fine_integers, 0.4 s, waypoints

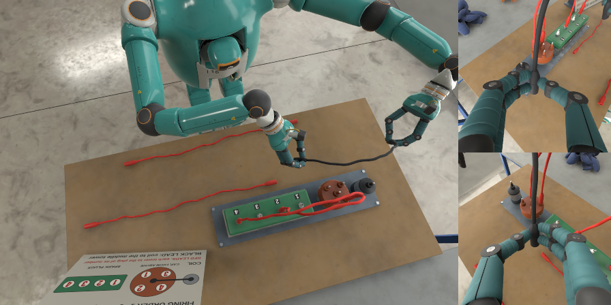R 580 90 237, 54 46 -70, 67 -74 3, 9, tips 0 -14 144, 12 13 147, -12 11 146. L 617 387 237, 43 -60 -68, -82 -57 -3, 8, tips 0 13 144, 12 -13 147, -12 -12 146. Base. Camera 738 -191 951, -32 12 -94, 33 94 1
57963,9045,23714,-25053,-9787,-10624,859,0,-1355,14427,1152,1277,14668,-1152,1150,14598,61654,38743,23731,22885,-12205,10204,801,0,1272,14412,1151,-1293,14670,-1152,-1185,14567,0,0,0

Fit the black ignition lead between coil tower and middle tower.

62544,13550,23042,-23922,-7155,-13649,0,0,1896,12327,1152,-1774,13018,-1151,-1500,13148,65072,37589,23111,22134,-9196,12775,0,0,-2335,11941,1152,1973,12773,-1151,1659,12926,-5,-7,0
